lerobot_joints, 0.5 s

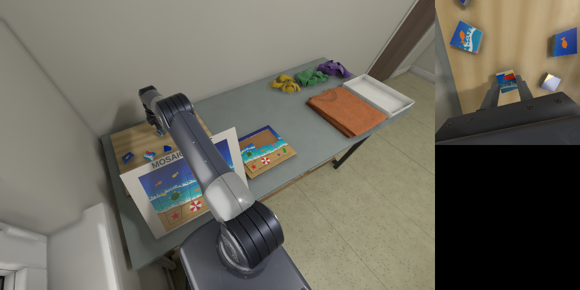R joints -5 81 28 0 70 76, 725 55 849, 1 0 -100, -95 -32 -1, 37. Torso joints 572. Base. Head -29 53. Camera 8 118 1590, 53 -29 -80, -48 -88 0
{"j1.pos": -4.7, "j2.pos": 81.4, "j3.pos": 27.6, "j4.pos": -0.2, "j5.pos": 70.4, "j6.pos": 76.0, "grip.pos": 34, "t1.pos": 572.2, "forward.pos": 0.0, "left.pos": 0.0, "turn_left.pos": 0.0, "pan.pos": -28.8, "tilt.pos": 52.8}

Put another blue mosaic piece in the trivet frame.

{"j1.pos": 3.7, "j2.pos": 72.0, "j3.pos": 45.5, "j4.pos": 0.5, "j5.pos": 62.3, "j6.pos": 53.4, "grip.pos": 29, "t1.pos": 572.2, "forward.pos": 0.2, "left.pos": 0.2, "turn_left.pos": 0.0, "pan.pos": -28.8, "tilt.pos": 52.7}
